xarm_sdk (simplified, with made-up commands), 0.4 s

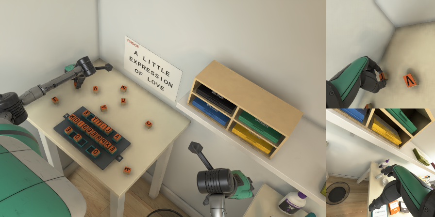R 544 -54 273, 0 0 -100, 100 0 0, 96, tips 15 -12 123, 21 106 124, 4 106 125, -13 107 122, -28 104 102. L 360 709 24, -21 1 -98, -7 -100 0, 8, tips 15 -31 124, 16 -64 125, 6 -44 71, -10 -40 63, -21 -40 57. Base. Camera 132 -235 1060, 39 50 -77, 87 -47 13
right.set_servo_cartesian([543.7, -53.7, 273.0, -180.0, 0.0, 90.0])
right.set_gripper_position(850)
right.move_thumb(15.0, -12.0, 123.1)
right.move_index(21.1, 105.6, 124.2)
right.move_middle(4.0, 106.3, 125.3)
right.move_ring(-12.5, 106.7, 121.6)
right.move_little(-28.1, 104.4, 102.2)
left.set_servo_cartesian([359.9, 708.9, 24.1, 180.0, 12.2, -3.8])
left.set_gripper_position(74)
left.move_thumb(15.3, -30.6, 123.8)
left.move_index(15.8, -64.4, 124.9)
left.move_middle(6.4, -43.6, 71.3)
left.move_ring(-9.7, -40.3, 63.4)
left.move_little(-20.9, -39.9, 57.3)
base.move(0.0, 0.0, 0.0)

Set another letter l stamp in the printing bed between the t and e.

right.set_servo_cartesian([543.5, -53.7, 273.1, -180.0, 0.0, 90.0])
left.set_servo_cartesian([359.8, 702.8, 50.4, 180.0, 12.1, -5.8])
left.set_gripper_position(0)
left.move_thumb(16.2, -44.2, 119.6)
left.move_index(16.9, -51.5, 120.9)
left.move_middle(6.5, -43.7, 67.3)
left.move_ring(-9.7, -40.3, 59.6)
left.move_little(-20.9, -40.0, 54.5)
base.move(0.2, -0.2, 0.0)
